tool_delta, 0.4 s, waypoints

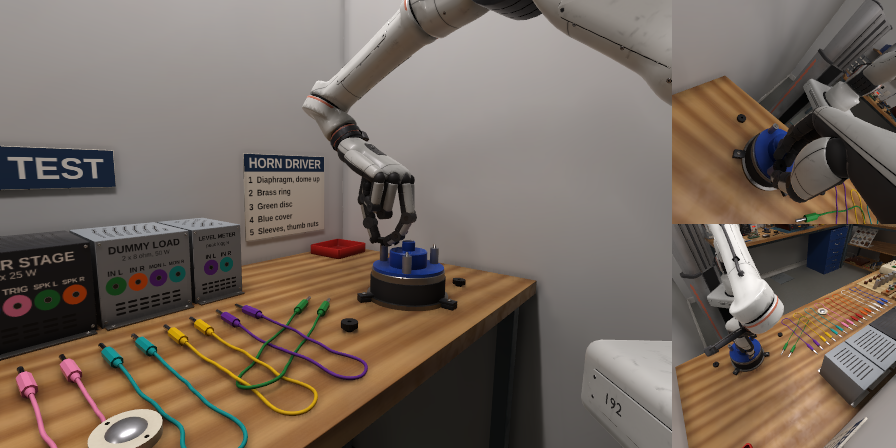R 95 125 727, -1 100 -1, 78 1 -62, 16, tips 22 47 176, 33 85 177, 9 85 177, -14 60 80, -31 59 72. Base. Camera 1038, 0 14 99, 100 0 0

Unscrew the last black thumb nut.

R500500499498501393485t501514496i499494499m500495498r500500500l501500500 B500500500
